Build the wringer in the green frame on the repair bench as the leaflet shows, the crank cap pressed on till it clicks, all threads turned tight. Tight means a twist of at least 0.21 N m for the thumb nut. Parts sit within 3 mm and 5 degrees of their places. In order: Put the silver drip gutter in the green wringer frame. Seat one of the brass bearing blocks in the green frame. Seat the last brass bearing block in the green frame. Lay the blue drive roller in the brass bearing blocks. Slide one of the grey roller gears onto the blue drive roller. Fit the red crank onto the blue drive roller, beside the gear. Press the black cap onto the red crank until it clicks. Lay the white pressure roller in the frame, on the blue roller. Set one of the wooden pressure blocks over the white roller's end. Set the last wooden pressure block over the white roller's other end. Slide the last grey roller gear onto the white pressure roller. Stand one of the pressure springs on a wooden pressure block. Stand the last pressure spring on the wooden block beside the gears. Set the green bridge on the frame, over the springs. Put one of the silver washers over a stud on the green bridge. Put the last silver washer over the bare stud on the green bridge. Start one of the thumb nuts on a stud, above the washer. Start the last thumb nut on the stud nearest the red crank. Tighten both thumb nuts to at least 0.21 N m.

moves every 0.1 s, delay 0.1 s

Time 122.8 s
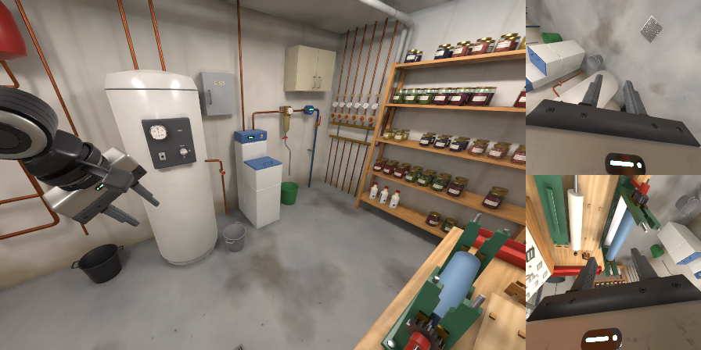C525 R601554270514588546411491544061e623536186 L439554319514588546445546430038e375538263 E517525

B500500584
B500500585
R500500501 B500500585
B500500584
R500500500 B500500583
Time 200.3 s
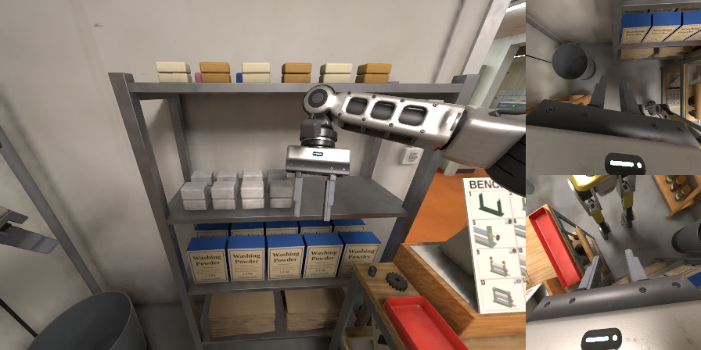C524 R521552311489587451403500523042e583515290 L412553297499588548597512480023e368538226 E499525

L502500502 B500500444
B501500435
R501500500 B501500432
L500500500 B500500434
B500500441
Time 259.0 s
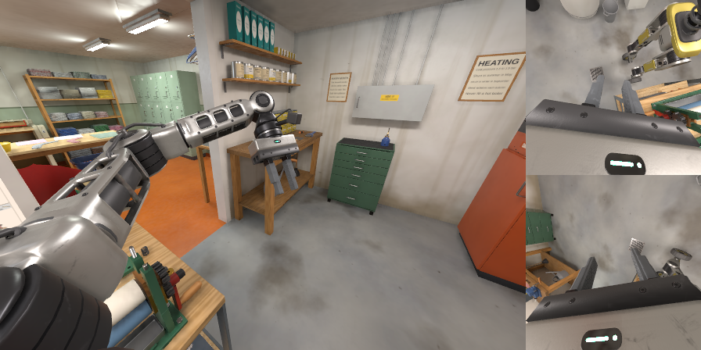C525 R612553229529588538490542410061e603536145 L514551335529582450414500450033e437526330 E537525

B518500500
B510500500
B504500502
B500500507
B499500514
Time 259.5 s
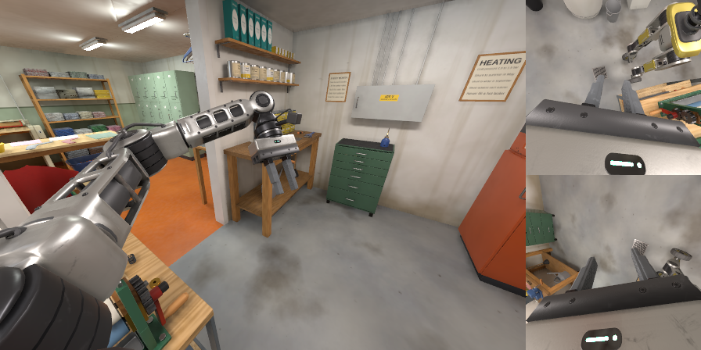C525 R612553229529588538490542410061e602536144 L514551335529582450414500450033e436526329 E537525

B500500523
B501500532
R500500501 B501500541
L499500500 B500500548
R499500501 B500500555
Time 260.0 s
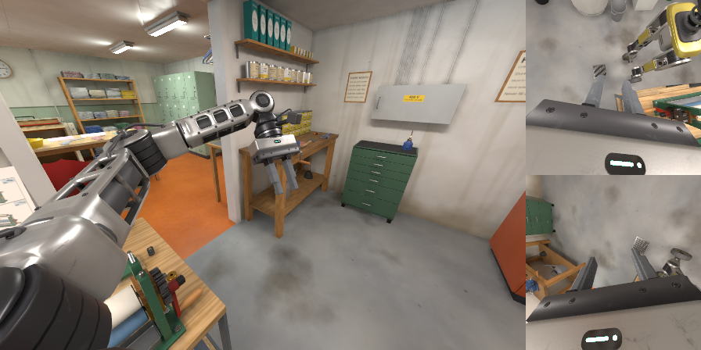C525 R612553230529588538490542410061e604536146 L514551335529582450414500450033e434526328 E537525

L499500500 B500500561
B500500567
B500500571
L499500500 B500500576
B500500579
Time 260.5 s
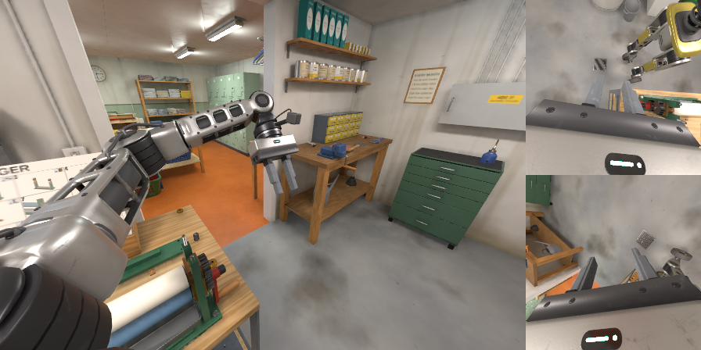C525 R612553230530588538490542410061e605536147 L514551335529582450414500449033e433526327 E537525

B500500581
B500500582
B500500583
B500500583
B500500581
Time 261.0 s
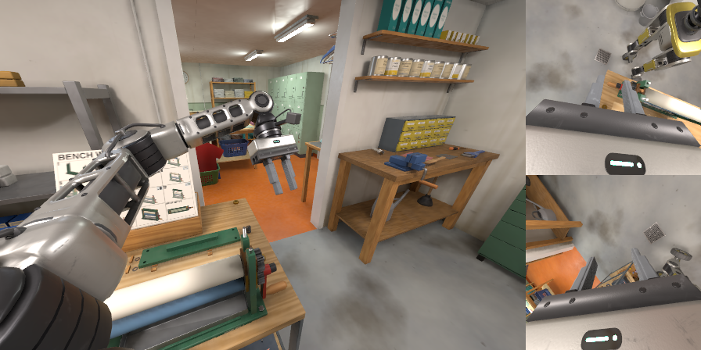C525 R612553230529588538490542410061e605536147 L513551335529582450414500449033e433526327 E537525

B500500578
B500500575
B500500571
B500500566
B500500560
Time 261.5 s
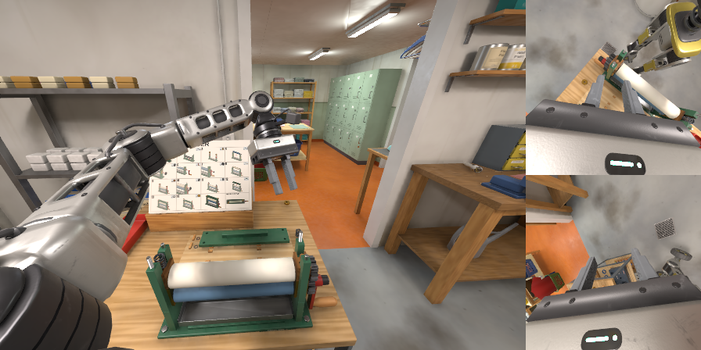C525 R612553230529588538490542410061e604536147 L513551335530582450414500449033e434526327 E537525

B500500554
B500500547
L501500500 B500500539
B500500530
R501500499 B500500522
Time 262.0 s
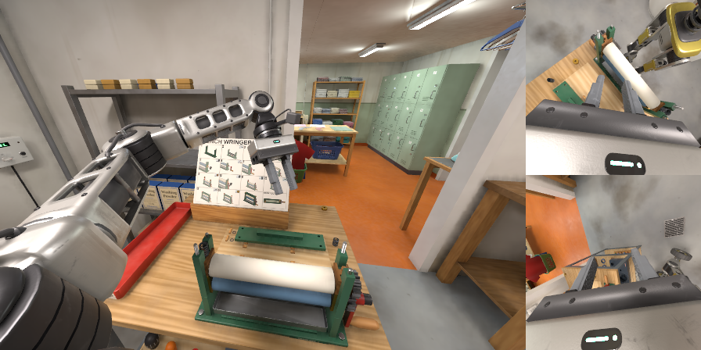C525 R612553230530588538490542410061e603536145 L514551335530582450414500449033e435526328 E537525

B500500513
R500500499 L501500499 B502500505
B509500501
B518500500
B522500500
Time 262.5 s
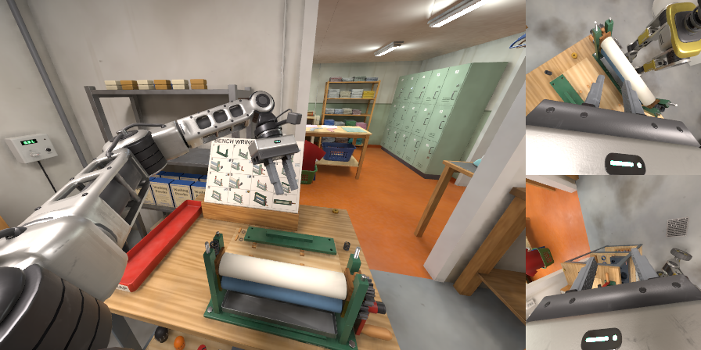C524 R612553229530588538490542410061e603536145 L514551335530582450414501450033e438526331 E537525

L501501502 B515500500
hold
L498498497500500500500
hold
hold
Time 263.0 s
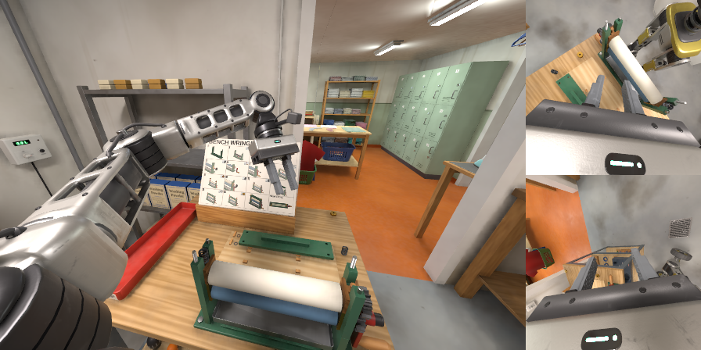C524 R612553230530588538490542410061e603536144 L514551335529582450414500450033e437526329 E537525

hold
hold
L511512502505503498500
L524526506511506495500
L534538509518510493500
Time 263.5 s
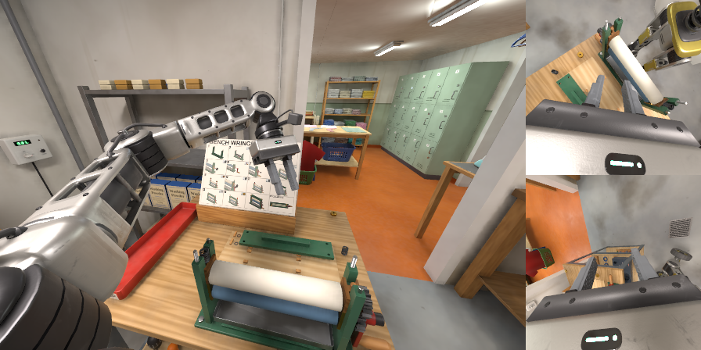C525 R612553229530588538490542410061e602536144 L517555335529583453412504452033e440528330 E537525

L540544511524514491506
L543547513528517491500e520508504
L544548514531519492500e524508504
L544547514534520494500e526508503
L543547514535521496500e530508502
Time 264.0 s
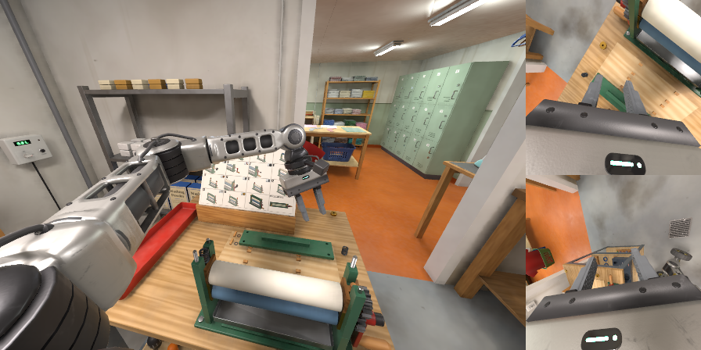C525 R612553229530588538490542410061e602536144 L537576341533593482406530483039e449532332 E537525

L543546515535522500500
L542545515535521503500
L542545516533519505500
L539545516529517506500
L532541517524514506500
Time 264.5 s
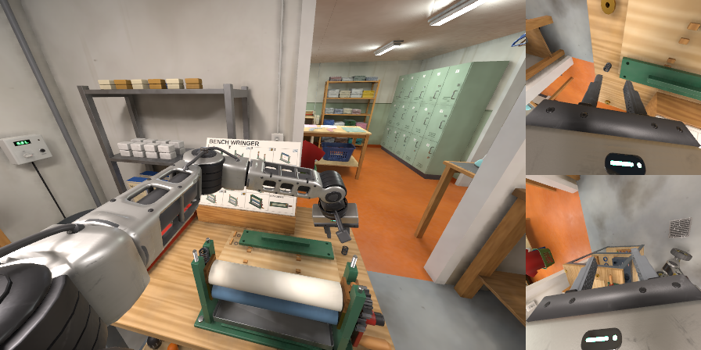C525 R612553229530588538490542410061e602536144 L562603349534589530411519542039e475539330 E537525

L524534517519510505500
L514524514512506504500
L507515510507503502500
L502506506
hold
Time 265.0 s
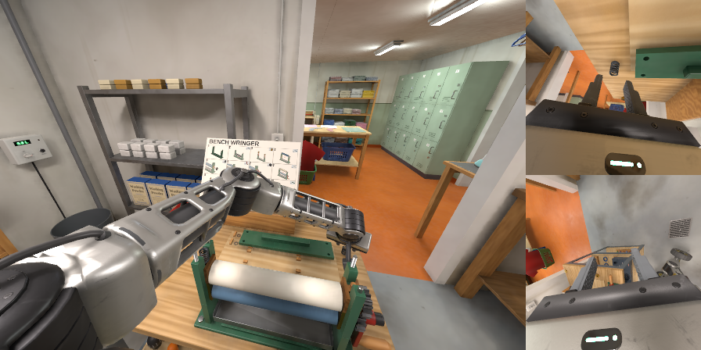C525 R612553230530588538490542410061e602536144 L571617355533582546418501557039e485546326 E537525

hold
hold
hold
L504510506
L507520511
L508524512
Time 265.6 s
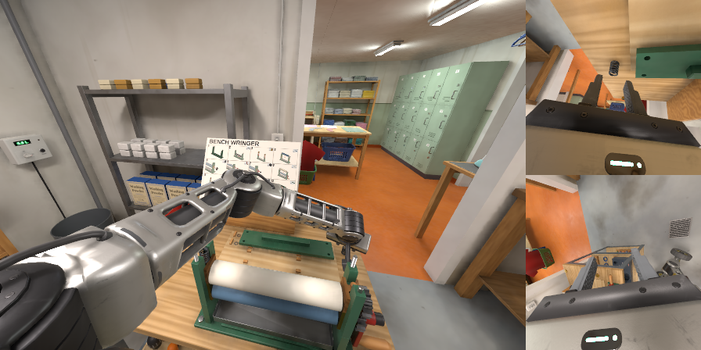C525 R612553229530588538490542410061e602536144 L572620358533582547418500557039e488549324 E537525

L508520512501500500500
L506515509
L504510505
L502505503500500500500
hold
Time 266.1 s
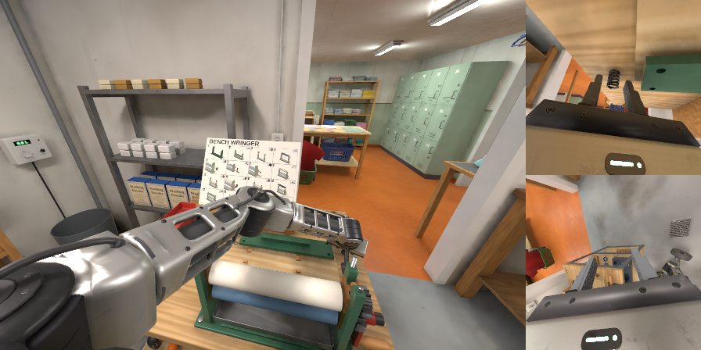C525 R612553229530588538490542410061e602536144 L575628362533582548418500557039e493555320 E537525

hold
L500500500500500500461
hold
hold
hold
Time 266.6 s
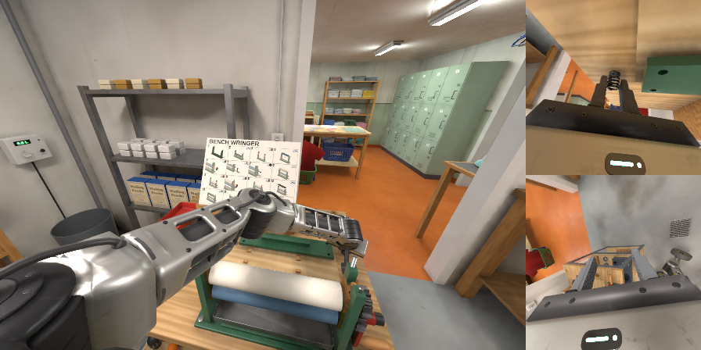C525 R612553229530588538490542410061e602536144 L575629362533582547418500557019e493555320 E537525

hold
hold
L500487500
L500473500500499500500e496481507
L500457501500497500500e494471508
L498448498499496500500
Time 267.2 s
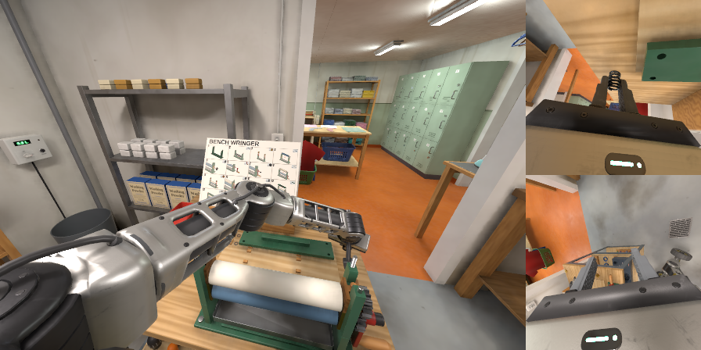C525 R612554229530588538490542410061e602536143 L575619362532582548417500555019e492549322 E537525

L492447485499495501500
L485452470499494501500
L481456461500493500500
L478459458500493500500e485470505
L478461457499492501500e490470501
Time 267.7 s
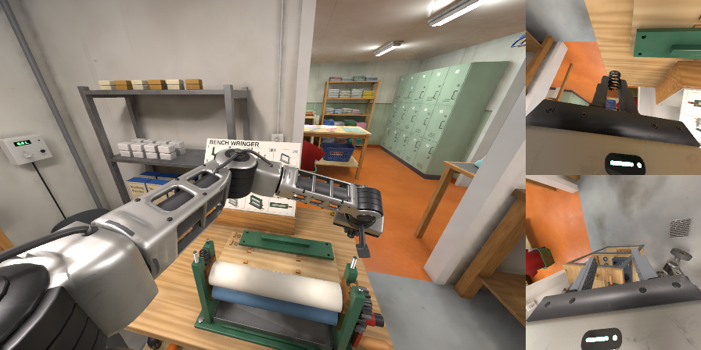C525 R612554229530588538490542410061e602536143 L567593347527582551411500546019e483532327 E537525

L477462456499492501500
L477462456500492501500
L477462455500492501500
L478463454500492501500
L477464454500492500500
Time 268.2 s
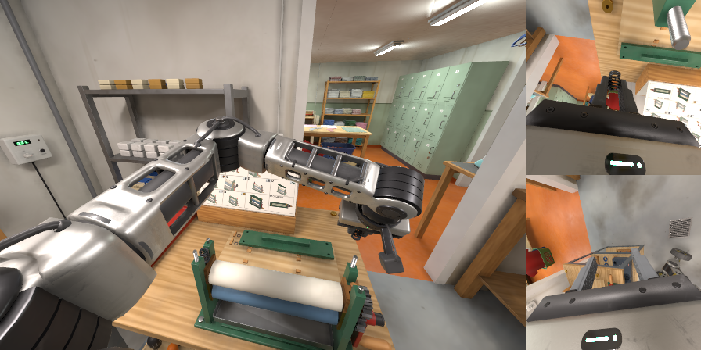C525 R612553229530588538490542410061e602536144 L555572324519582554406500533019e480518326 E537525

L477465453500492500500e506474489
L477468454500493500500e507468485
L480484459500495501500e508471484
L484502468500496501500e510484488
L491517482499497501500
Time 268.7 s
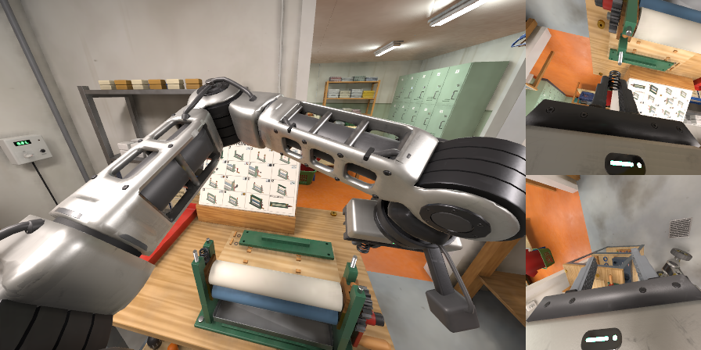C525 R612553229530588538490542410061e602536144 L543561302513581557403500522019e484505319 E537525

L497524494
L500523499
L501517499
L500508499
hold
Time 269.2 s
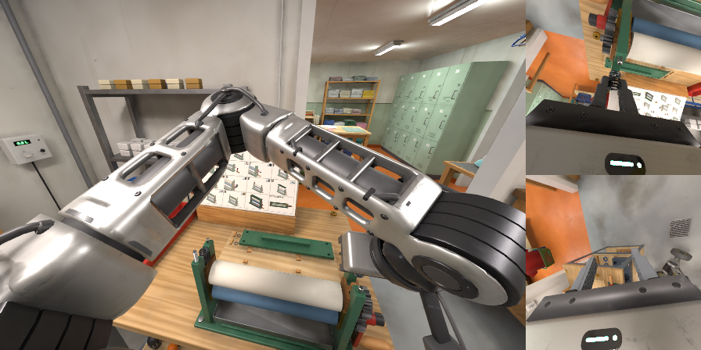C525 R612553229530588538490542410061e602536144 L543570300512582556402499521019e487509320 E537525

L500500501
hold
hold
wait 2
L500504499
L499509498499499500500
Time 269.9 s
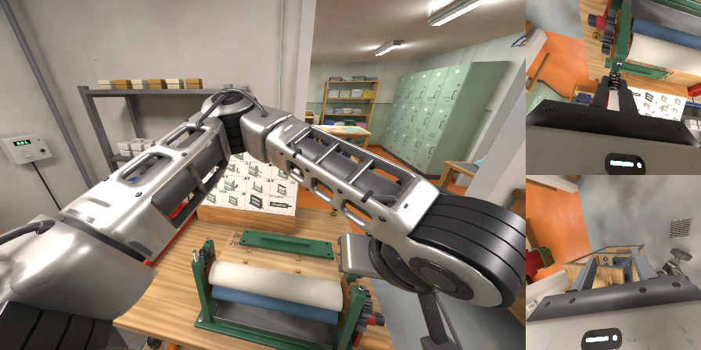C525 R612553229530588538490542410061e602536144 L543571300512582556402500521019e487509320 E537525

L499513499
L500514500
L500513500
L500511500
L500510500
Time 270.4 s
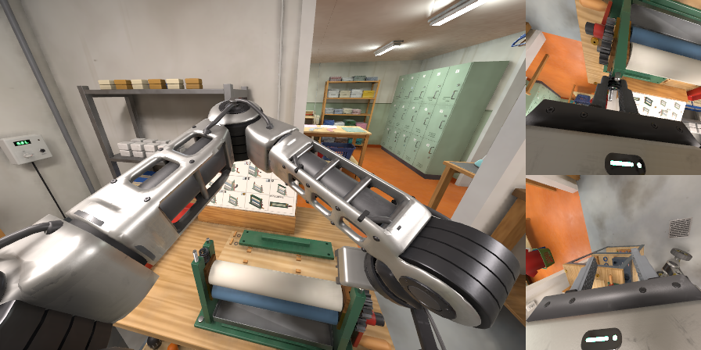C525 R612553229530588538490542410061e602536144 L542578300511582555402500520019e489513320 E537525

L500508500
L500504500
hold
hold
L500500500500500500513
hold
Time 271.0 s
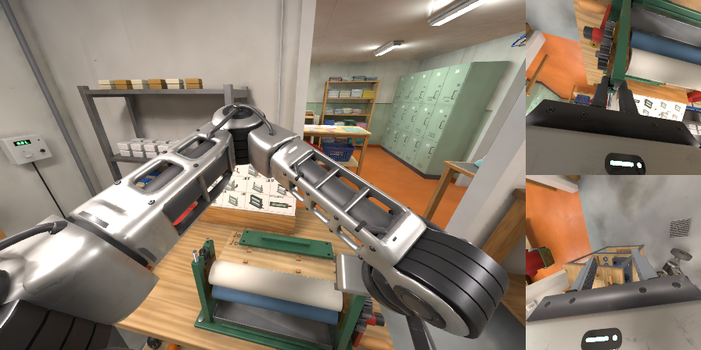C525 R612553229530588538490542410061e602536144 L542580300511582555402500520019e489514320 E537525

hold
hold
L500499499
L499491493
L497481487
L496469480499499499500e501479491
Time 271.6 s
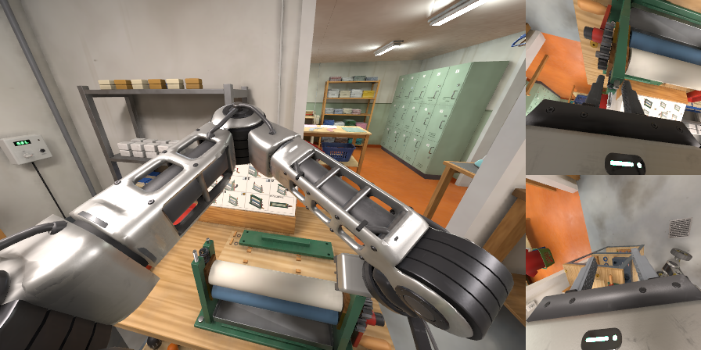C525 R612553229530588538490542410061e602536144 L542577298511582555402500520032e490512319 E537525

L494461475498497498500e498465484
L493457480495492495500e491465486
L492460491492486493500
L487483519490482492500
L483510543490481492500
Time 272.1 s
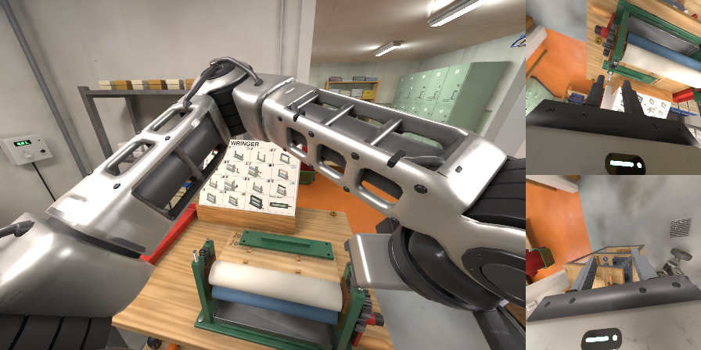C525 R612554230530588538490542410061e602536144 L538558290511586550401509505032e482501318 E537525

L481526554489479491500
L480528554489478491500
L481528553489476492500
L481528553489475493500e457526511
L481529553488475494500e462523506
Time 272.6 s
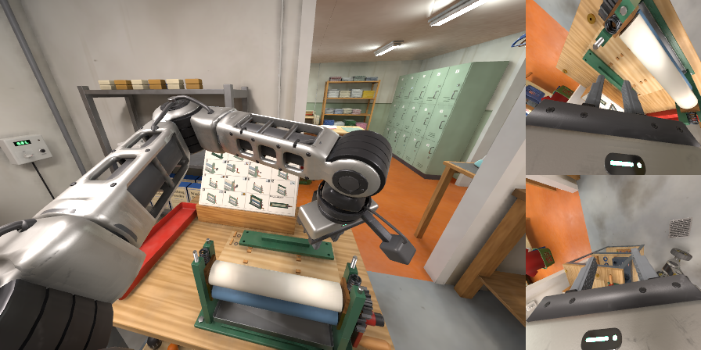C525 R612553229530588538490542410061e602536144 L528571318507594534410521462032e457517329 E537525

L481529552489474494500
L481529551489474495500
L482529551489474496500
L482530551490475498500
L482531551491476499500
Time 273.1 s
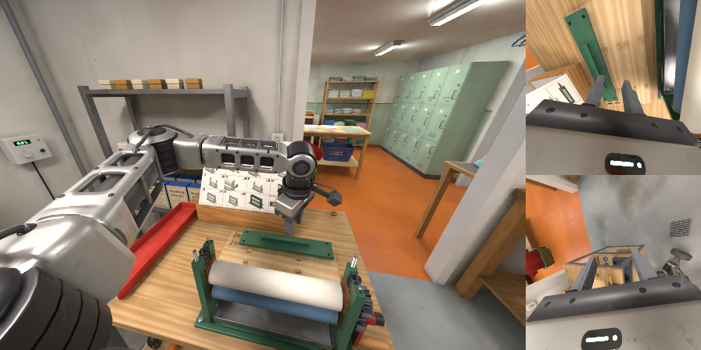C525 R612553229530588538490542410061e602536144 L519586346504599516441515421032e445528331 E537525

L482532549492478499500e503515502
L483534546493480500500e509514502
L488535536494484500500e515515503
L493534524496487500500
L497526512498492500500
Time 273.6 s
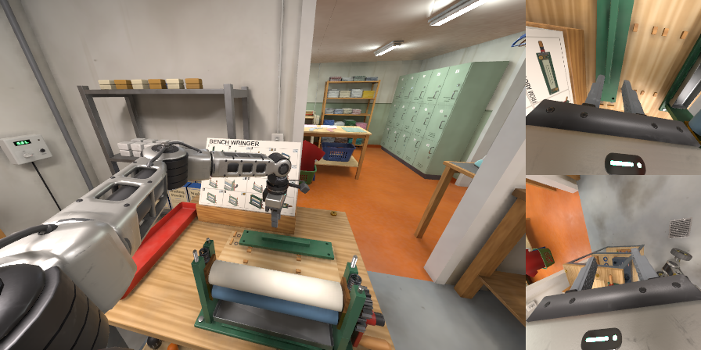C525 R612553229530588538490542410061e602536143 L510605370501600502474502404032e450537332 E537525

L500517503499496500500
L501508500500498500500
hold
hold
hold
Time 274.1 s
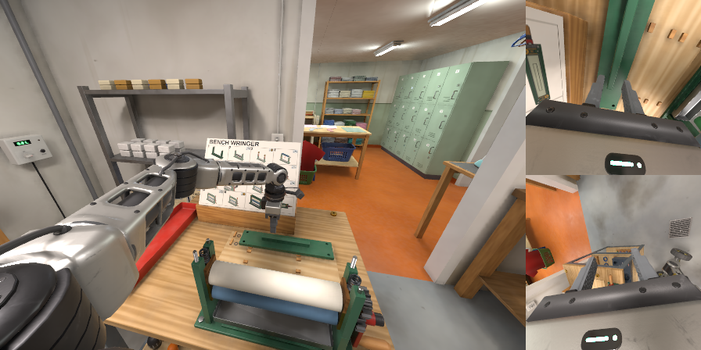C525 R612553229530588538490542410061e602536144 L510611371500600500480501402032e451539332 E537525

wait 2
L513504497
L525509494
L527516493499501501500
L520521495
L511524497500500500500
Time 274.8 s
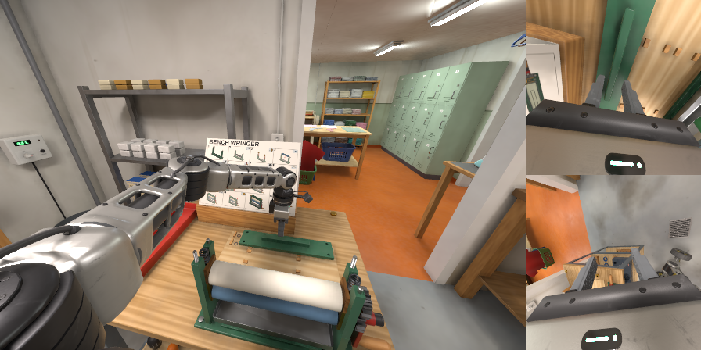C525 R612553229530588538490542410061e602536144 L519616369500600500479500402032e461543332 E537525

L504523500
L500518501
L500512500
hold
hold
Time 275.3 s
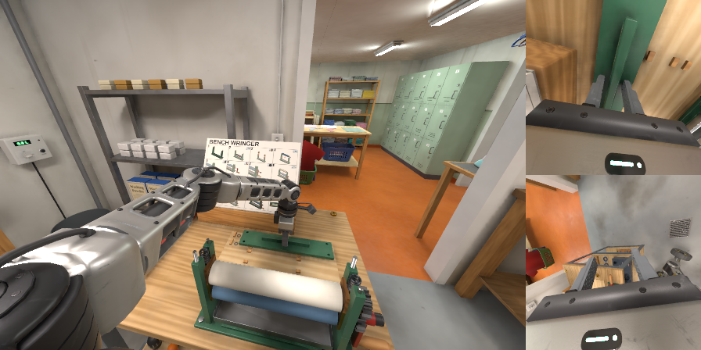C525 R612553229530588538490542410061e602536144 L521626369500600500479500402032e464548331 E537525

L500500500500500500468
hold
hold
hold
hold
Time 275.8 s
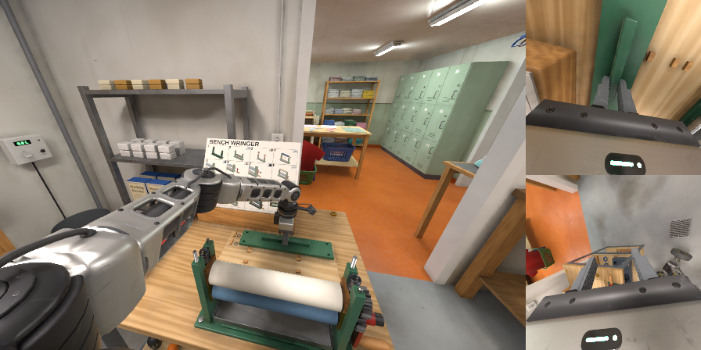C525 R612553229530588538490542410061e602536144 L521626369500600500479500402016e464548331 E537525

hold
L500490500
L500479500e496485502
L501464499
L500452496
L498444488
L495440481
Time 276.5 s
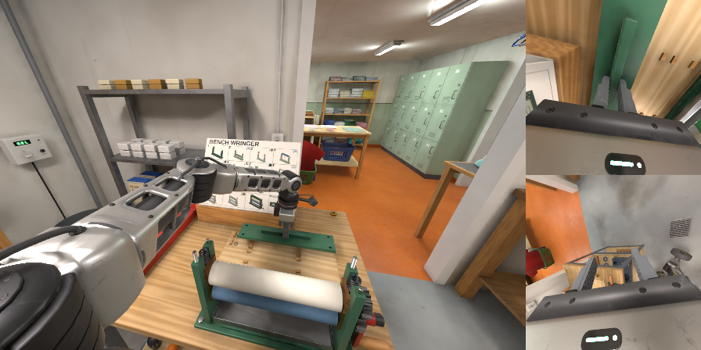C525 R612553229530588538490542410061e602536143 L520614368500600500479500402016e460541332 E537525

L493440475e477473499
L492441472e478473497
L493441470e482475496
L493441470e485476495
L492442470e486477494
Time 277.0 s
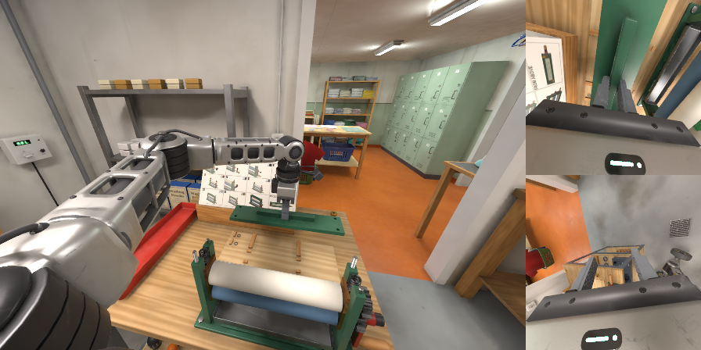C525 R612553229530588538490542410061e602536143 L516580353500600500480500402016e447524330 E537525

L492442470e488477493
L492442469e491478493
L492442469e494479493
L492443468e496478492
L492447468e496475490
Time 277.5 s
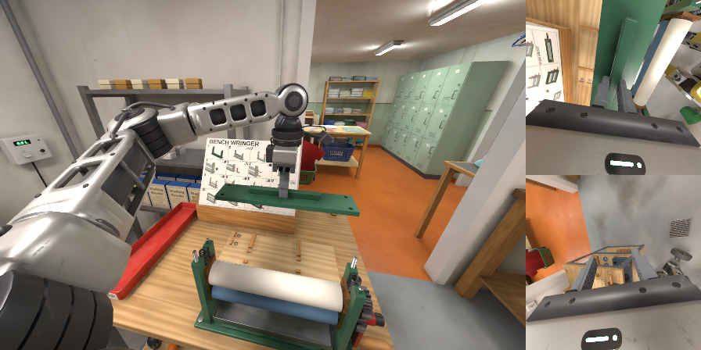C525 R612553229530588538490542410061e602536143 L511551337500600500480500402016e442513327 E537525

L493462471e494476489
L495479476e494485492
L497497486e496496497
L499506495e497502500
L500506500e498502501
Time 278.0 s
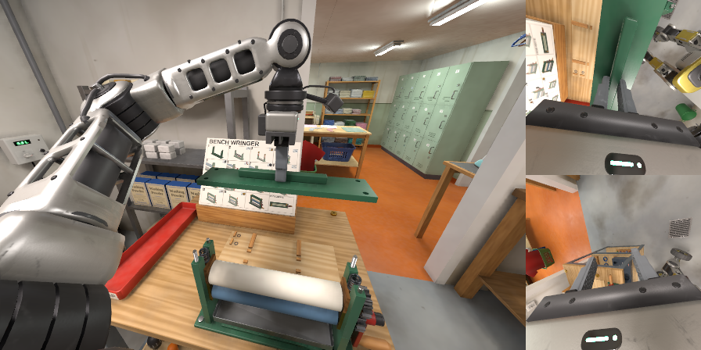C525 R612553229530588538490542410061e602536144 L508539326500600500479500402016e440507324 E537525

hold
hold
hold
hold
L498505488
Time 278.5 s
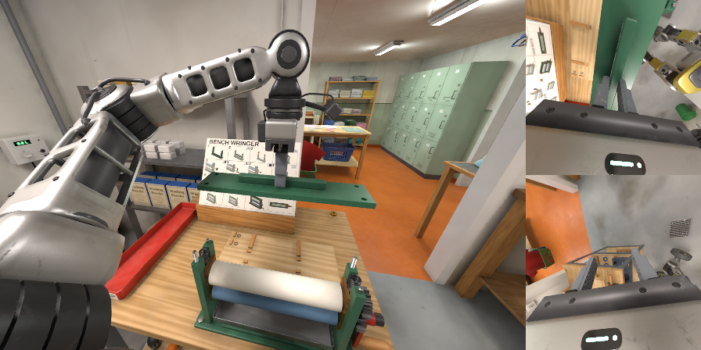C525 R612553229530588538490542410061e602536143 L508541326500600500479500402016e439508324 E537525

L496514476
L493521468
L493524465
L493526467
L494527473e496504500
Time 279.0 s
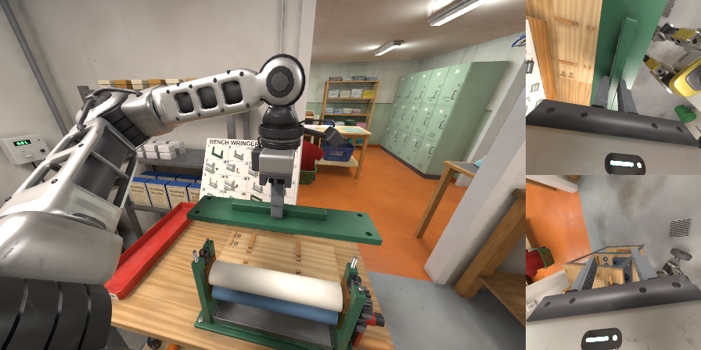C525 R612553229530588538490542410061e602536143 L506552312500600500480500402016e436510324 E537525

L497525484
L499521494
L500515499
L500511500
L500508500
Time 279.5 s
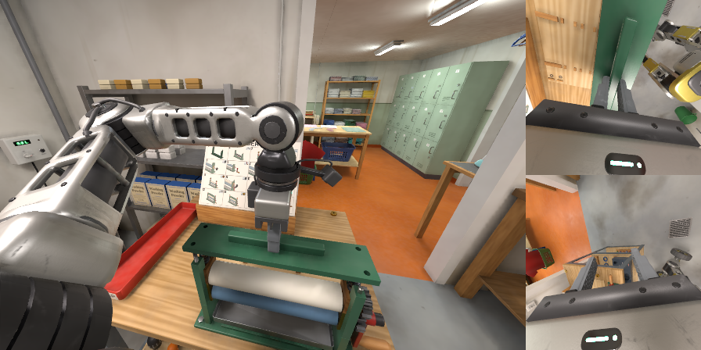C525 R612553229530588538490542410061e602536143 L504565306500600500479500402016e435514325 E537525

L500506500
hold
hold
hold
hold
L500502500
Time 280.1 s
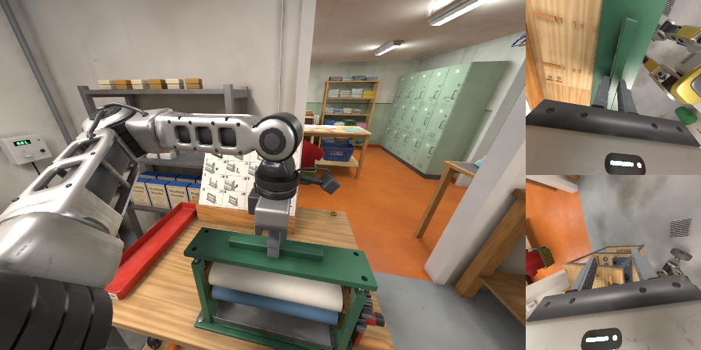C525 R612553229530588538490542410061e602536143 L504567306500600500479500402016e435515326 E537525

L500507500
L500509500
L500507500
L500505500
L500504500
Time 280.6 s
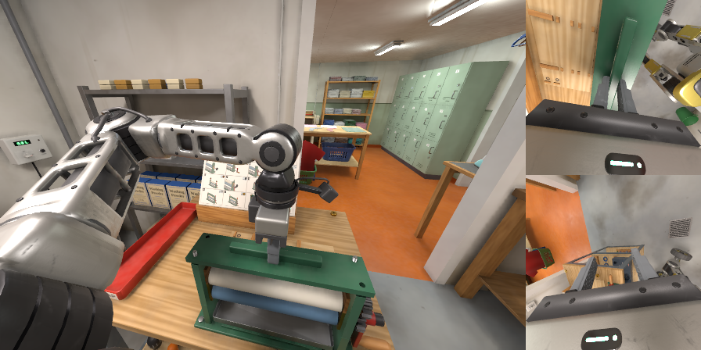C525 R612553229530588538490542410061e602536143 L504572306500600500479500402016e435518326 E537525

hold
hold
hold
L500501500500500500511
hold
hold
